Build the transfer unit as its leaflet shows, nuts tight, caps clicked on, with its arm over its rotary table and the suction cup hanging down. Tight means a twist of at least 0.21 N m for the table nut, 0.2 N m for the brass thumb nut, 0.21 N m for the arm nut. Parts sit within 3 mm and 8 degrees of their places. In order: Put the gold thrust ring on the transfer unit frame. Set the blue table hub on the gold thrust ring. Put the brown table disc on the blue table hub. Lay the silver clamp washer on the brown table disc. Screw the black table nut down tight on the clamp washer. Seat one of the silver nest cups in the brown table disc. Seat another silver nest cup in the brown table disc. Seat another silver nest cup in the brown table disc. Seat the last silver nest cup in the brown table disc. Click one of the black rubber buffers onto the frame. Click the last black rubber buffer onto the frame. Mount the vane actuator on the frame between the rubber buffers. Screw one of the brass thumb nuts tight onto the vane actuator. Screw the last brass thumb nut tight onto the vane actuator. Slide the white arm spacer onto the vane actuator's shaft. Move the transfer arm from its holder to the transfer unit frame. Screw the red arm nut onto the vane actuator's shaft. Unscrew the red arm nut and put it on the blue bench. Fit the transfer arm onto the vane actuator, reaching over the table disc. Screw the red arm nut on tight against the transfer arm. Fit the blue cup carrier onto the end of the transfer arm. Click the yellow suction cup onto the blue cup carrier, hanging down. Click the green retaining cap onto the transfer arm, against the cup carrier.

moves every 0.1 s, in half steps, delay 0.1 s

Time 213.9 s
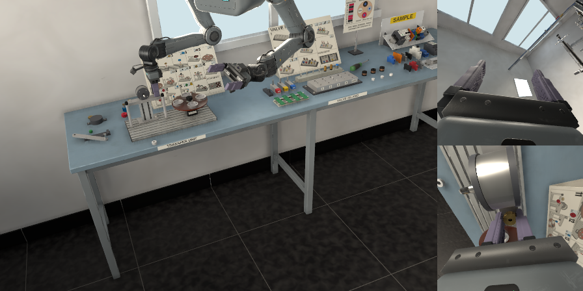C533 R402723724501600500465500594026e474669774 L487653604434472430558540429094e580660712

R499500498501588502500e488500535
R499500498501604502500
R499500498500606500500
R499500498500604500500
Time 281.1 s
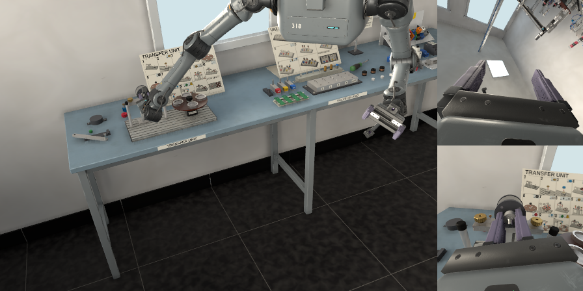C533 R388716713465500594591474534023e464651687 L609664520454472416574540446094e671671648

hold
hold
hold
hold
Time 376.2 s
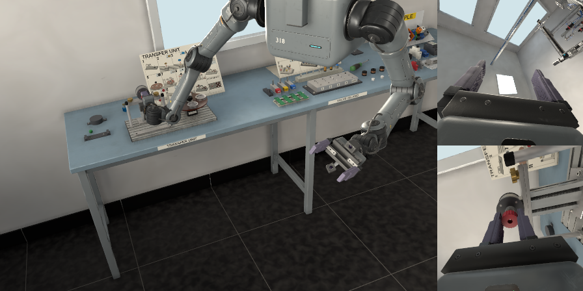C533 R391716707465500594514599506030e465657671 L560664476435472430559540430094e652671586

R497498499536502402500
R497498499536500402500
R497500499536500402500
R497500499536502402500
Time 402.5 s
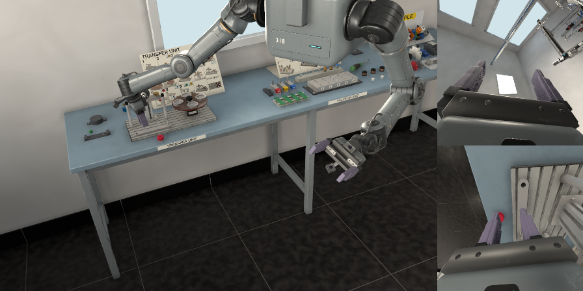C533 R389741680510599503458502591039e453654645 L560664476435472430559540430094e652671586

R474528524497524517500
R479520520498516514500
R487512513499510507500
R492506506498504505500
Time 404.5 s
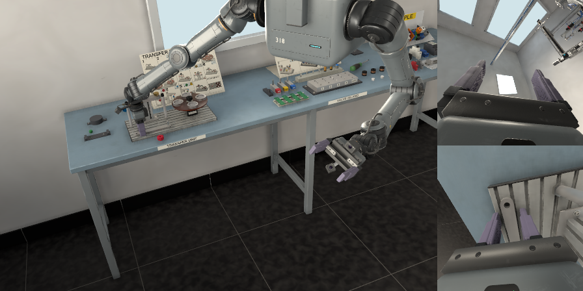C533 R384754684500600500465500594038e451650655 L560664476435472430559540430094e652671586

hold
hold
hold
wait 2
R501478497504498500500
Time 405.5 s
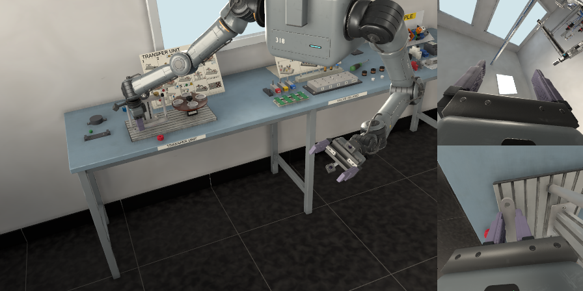C533 R385744682503599514457489590023e453655644 L560664476435472430559540430094e652671586

R496430488517474485500
R492424497512472483500
R490420503508470480500
R487420509504468480500
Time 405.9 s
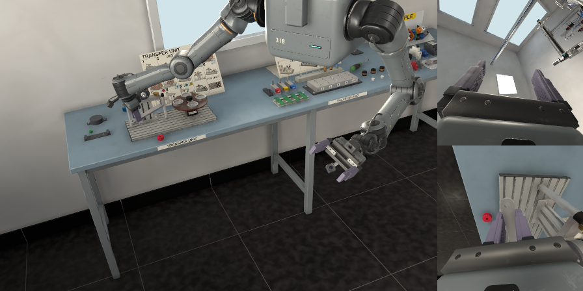C533 R383728681511596525438487577023e451652643 L560664476435472430559540430094e652671586

R487424515498466483500
R490430521494466483500
R493434526492468484500
R495442531491468487500
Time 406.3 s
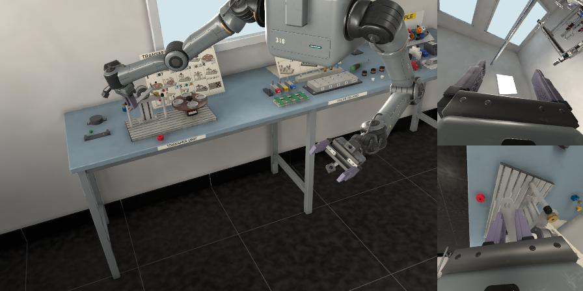C533 R381713685516595525419498559023e445643647 L560664476435472430559540430094e652671586

R498452537489468487500
R503462541488466490500e500488536
R501468542487466493500e505496538
R498478541491466496500
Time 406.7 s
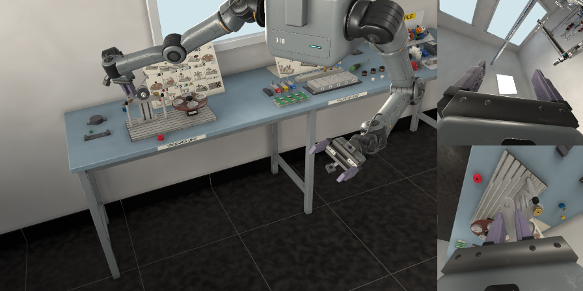C533 R381704693517596521407508536023e445640655 L560664476435472430559540430094e652671586

R495488540492466497500
R491500536496464500500
R487508533500464504500
R484514526506466504500
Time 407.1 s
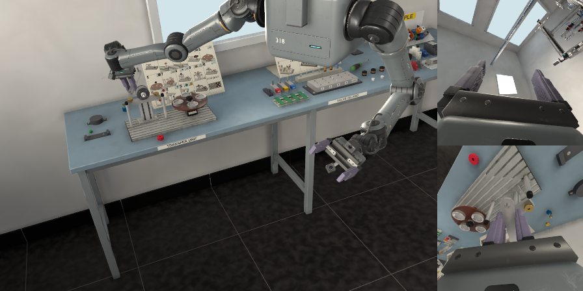C533 R379703702511597521401509509023e447642659 L560664476435472430559540430094e652671586

R479518521511466499500
R477520516513468496500
R479516515515468495500
R483512511518468491500
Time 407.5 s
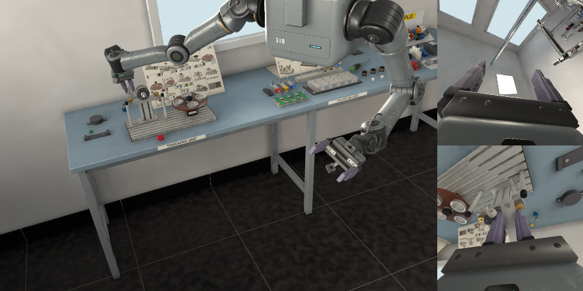C533 R374707706507594532402513485023e448644658 L560664476435472430559540430094e652671586

R490508507517470489500
R496504504514470488500
R500500504514468488500
R501500502513466491500
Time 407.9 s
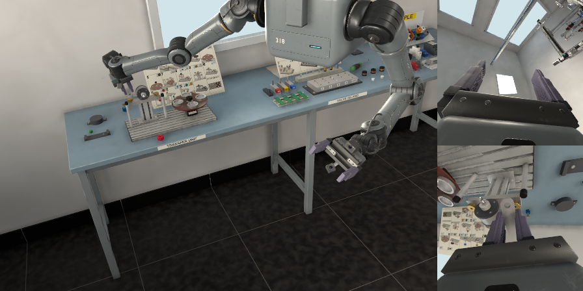C533 R373708707506589545410524464023e450647658 L560664476435472430559540430094e652671586

R498502501512466492500
R494504501513468489500
R487504502513468489500
R485504501513468489500
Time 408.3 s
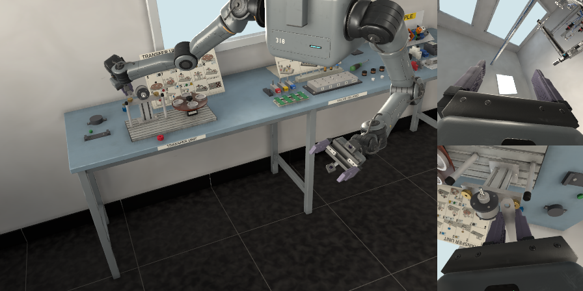C533 R372709707500585553424535445023e454652659 L560664476435472430559540430094e652671586

R487502500513470487500
R489502501517470485500
R491500500517470485500
R494500496516472483500
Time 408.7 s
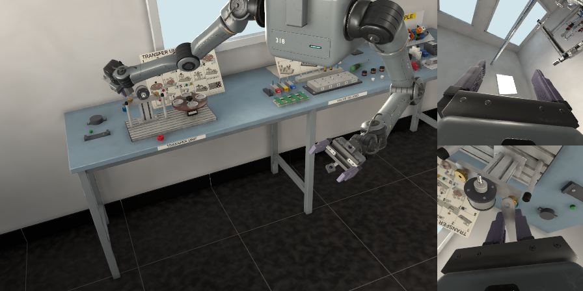C533 R369709707496578562443549434023e456654660 L560664476435472430559540430094e652671586

R494500496516474483500
R496496496515474481500
R497494495514474479500
R500494496514474479500
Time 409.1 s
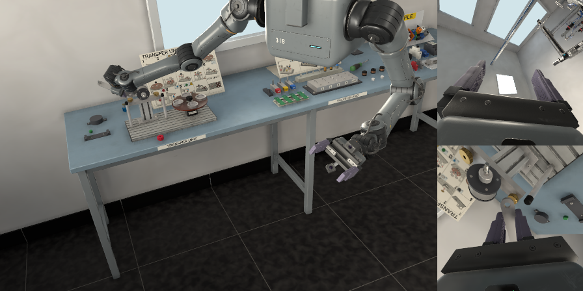C533 R369709706493571570465564432023e457654662 L560664476435472430559540430094e652671586

R502494495513474478500
R504494496513476478500
R504494498513476478500
R504494498513476476500
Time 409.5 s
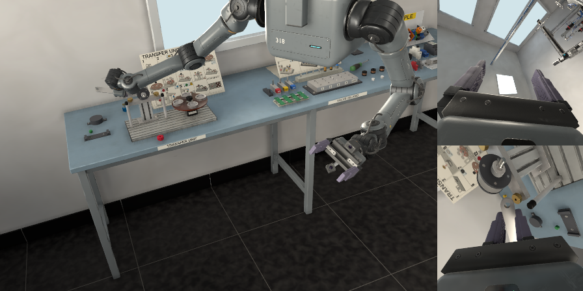C533 R369708705491565576490575435023e459655666 L560664476435472430559540430094e652671586

R504494498512476474500
R505494497512476474500
R505496497512478474500
R505498497512478474500
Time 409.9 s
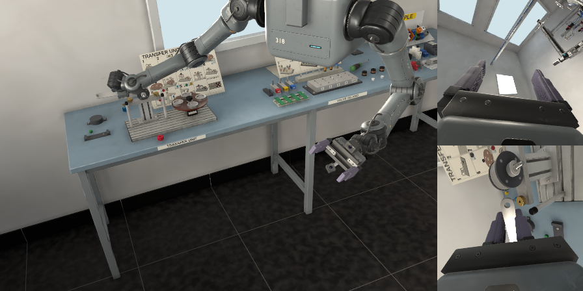C533 R370707704489559580517580443023e461654671 L560664476435472430559540430094e652671586

R504498496512478474500
R504498494512478474500
R504500494510478475500
R503500492509478473500
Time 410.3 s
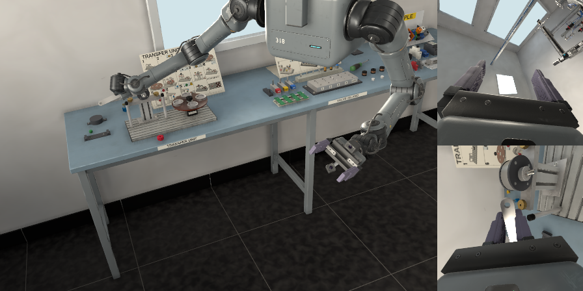C533 R371707703487555583542578455023e462653674 L560664476435472430559540430094e652671586

R504498491511478472500
R502496490513480473500
R502498490513480473500
R504498489511480472500
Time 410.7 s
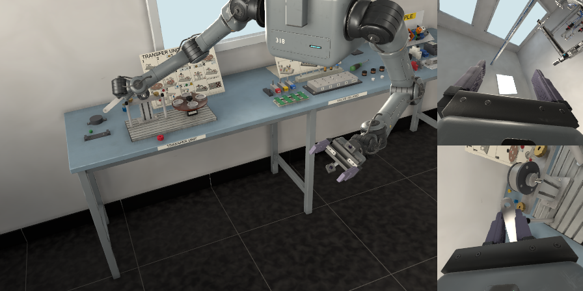C533 R372706701484550585565570471023e462651676 L560664476435472430559540430094e652671586

R504498489511480472500
R504496489513482471500
R504496489513484473500
R502498495507490483500
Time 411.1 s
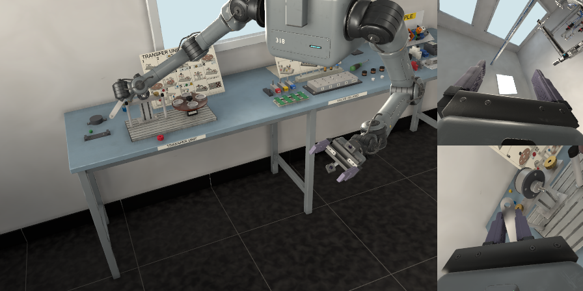C533 R373706698482545587581557487023e462650678 L560664476435472430559540430094e652671586

R502500499
hold
hold
R503500496505492488500
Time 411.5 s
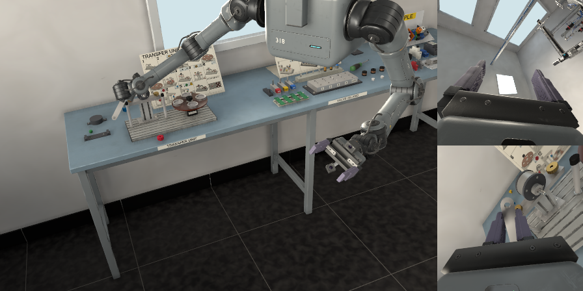C533 R373706698482545587583554489023e462650678 L560664476435472430559540430094e652671586

R506498495512484474500
R509498496514484471500
R509500496513484471500
R512502496512484470500
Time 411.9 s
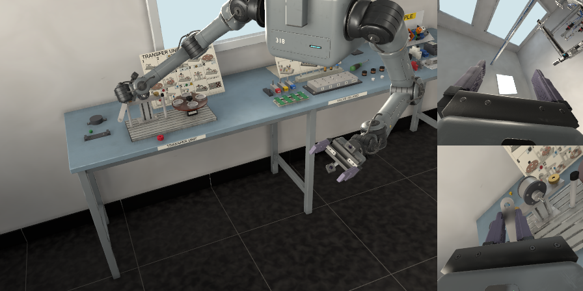C533 R375706697481541589593536504023e462648680 L560664476435472430559540430094e652671586

R513502498512484470500
R512504501513484469500
R510504502513484469500
R510506502512486470500
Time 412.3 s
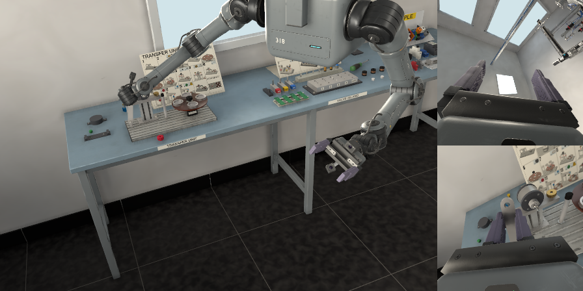C533 R378707697479536591598512518023e463647682 L560664476435472430559540430094e652671586

R510506502512486470500
R510508502514484471500
R509508500516484470500
R511508499516486470500
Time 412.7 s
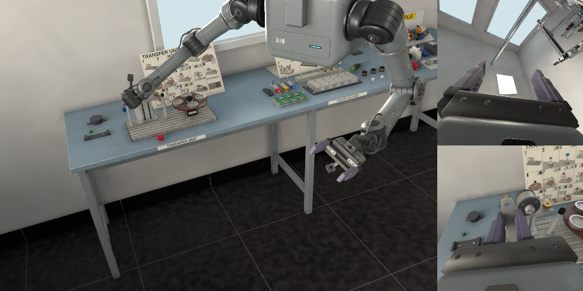C533 R380708697476532592595487529023e463646683 L560664476435472430559540430094e652671586

R510508497514488471500
R512508496514488471500
R512508496516486470500
R513508498515486468500
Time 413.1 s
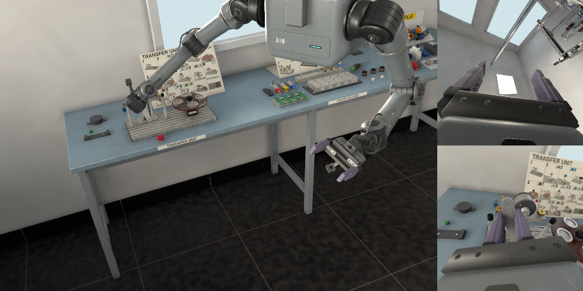C533 R382710697473526593585462535023e463646683 L560664476435472430559540430094e652671586

R514508497515488468500
R513508496516488470500
R515508495516488470500
R516506496516490470500
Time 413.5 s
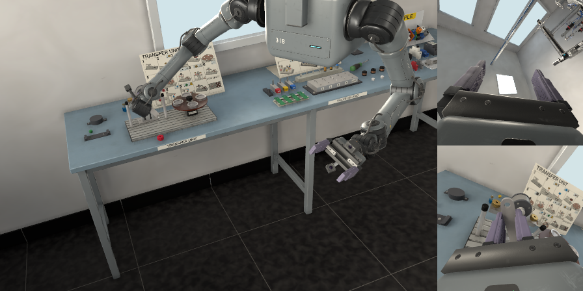C533 R386712696470522593570439537023e463646683 L560664476435472430559540430094e652671586

R517506498516490470500
R517508498516490470500
R520508499515490468500
R521510501515490468500
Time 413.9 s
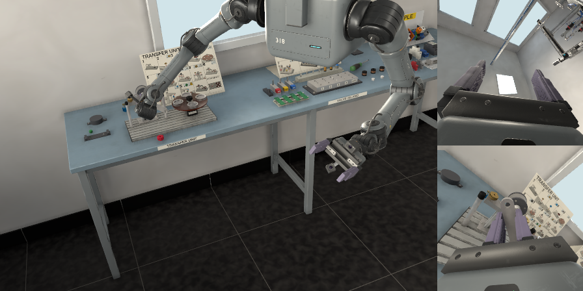C533 R390714695467518593550420533023e463646684 L560664476435472430559540430094e652671586

R520512504518490469500
R521514505518490469500
R521512507517492467500
R521510510518494469500
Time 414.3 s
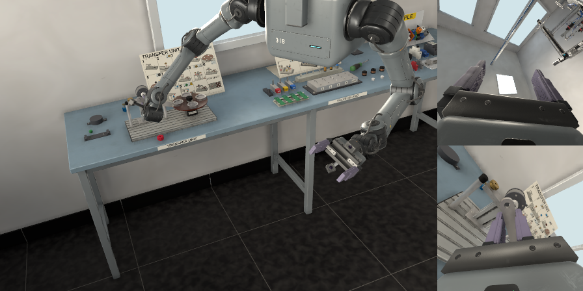C533 R394717697464514592527407524023e464646684 L560664476435472430559540430094e652671586

R520508513519494471500
R517502516522496471500
R512496521524500472500
R506490526524502477500
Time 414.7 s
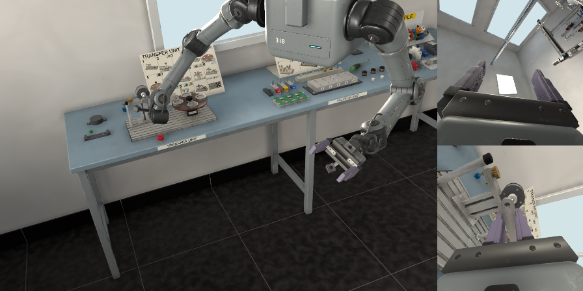C533 R398717700464506593505400509023e465647684 L560664476435472430559540430094e652671586

R504488530521502483500
R499492525513502489500
R496496518
hold
